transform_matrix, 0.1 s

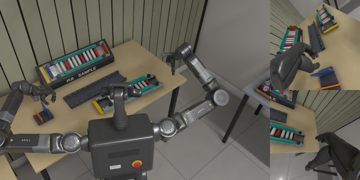R 473 -367 268, 0 0 -100, 100 0 0, 96, tips 15 -12 123, 21 106 124, 4 106 125, -13 107 122, -28 104 102. L 432 360 130, 3 -6 -100, -57 82 -7, 18, tips 15 -30 124, 24 -63 125, 6 -63 125, -10 -41 66, -21 -39 60. Base. Camera -640 95 1260, 69 -15 -71, -19 -98 3
right matrix: 0.000 1.000 -0.003 0.473 1.000 0.000 0.002 -0.367 0.002 -0.003 -1.000 0.268; gripper: 0.096; thumb: 0.015 -0.012 0.123; index: 0.021 0.106 0.124; middle: 0.004 0.106 0.125; ring: -0.013 0.107 0.122; little: -0.028 0.104 0.102
left matrix: -0.823 -0.567 0.034 0.432 -0.568 0.820 -0.063 0.360 0.008 -0.071 -0.997 0.130; gripper: 0.018; thumb: 0.015 -0.030 0.124; index: 0.024 -0.063 0.125; middle: 0.006 -0.063 0.125; ring: -0.010 -0.041 0.066; little: -0.021 -0.039 0.060
base: 0.000 0.000 0.000

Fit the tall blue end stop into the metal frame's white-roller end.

right matrix: 0.000 1.000 -0.003 0.473 1.000 0.000 0.001 -0.367 0.001 -0.003 -1.000 0.268
left matrix: -0.869 -0.494 0.036 0.433 -0.495 0.866 -0.068 0.398 0.003 -0.077 -0.997 0.120; thumb: 0.015 -0.030 0.125; index: 0.024 -0.063 0.126; ring: -0.010 -0.041 0.065; little: -0.021 -0.039 0.059
